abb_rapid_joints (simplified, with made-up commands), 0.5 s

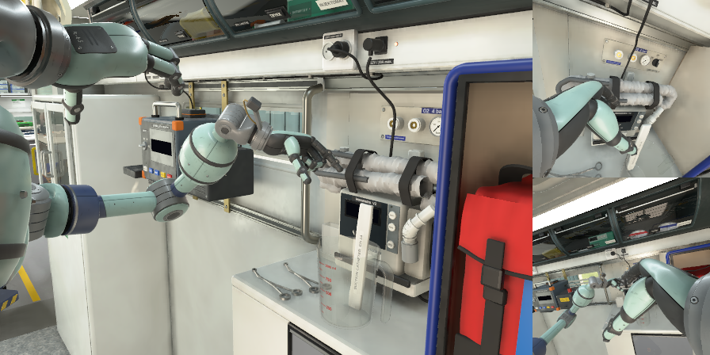R joints 81 21 -13 109 -88 83 -123, 411 -37 434, -25 81 -54, 76 51 42, 96, tips 15 -12 123, 21 106 124, 4 106 125, -13 107 122. L joints 71 58 -32 104 48 -81 90, 646 369 271, 62 -44 -65, -66 -74 -12, 57, tips 15 1 125, 15 -97 126, 7 -43 74, -10 -40 66. Torso joints 451. Camera 651 -528 436, -13 97 -19, 99 14 0
T_ROB_R: MoveAbsJ [81.5,20.7,-13.4,108.6,-87.9,83.3,-123.1], v10, fine, tool0;
T_ROB_R: g_MoveTo 96.0;
T_ROB_R: Set_thumb [14.9,-12.0,123.1];
T_ROB_R: Set_index [21.1,105.6,124.2];
T_ROB_R: Set_middle [3.9,106.3,125.3];
T_ROB_R: Set_ring [-12.6,106.7,121.6];
T_ROB_L: MoveAbsJ [71.1,57.8,-31.9,103.7,47.9,-81.0,89.7], v10, fine, tool0;
T_ROB_L: g_MoveTo 56.8;
T_ROB_L: Set_thumb [14.6,1.5,125.3];
T_ROB_L: Set_index [14.5,-97.2,125.6];
T_ROB_L: Set_middle [6.5,-43.5,73.9];
T_ROB_L: Set_ring [-9.9,-40.1,66.0];
Set_torso [451.4];

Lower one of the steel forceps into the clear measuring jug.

T_ROB_L: g_MoveTo 71.9;
T_ROB_L: Set_thumb [15.5,12.7,123.4];
T_ROB_L: Set_index [15.5,-105.3,124.3];
T_ROB_L: Set_middle [6.5,-43.6,73.7];
T_ROB_L: Set_ring [-9.9,-40.3,65.8];
